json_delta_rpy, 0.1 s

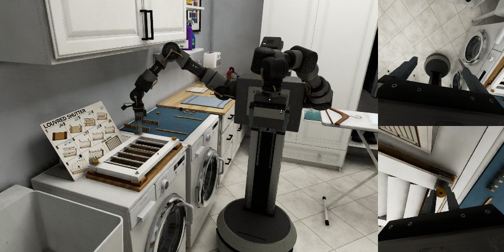R 328 -701 101, 0 0 -100, -80 -60 0, 25. L 606 59 336, 0 0 -100, 0 -100 0, 110. Base. Camera 1558 152 692, -85 -37 -37, -40 92 0

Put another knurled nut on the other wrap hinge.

{"right": {"position": {"x": -0.3, "y": -0.9, "z": -2.4}, "grip": 0.14}}
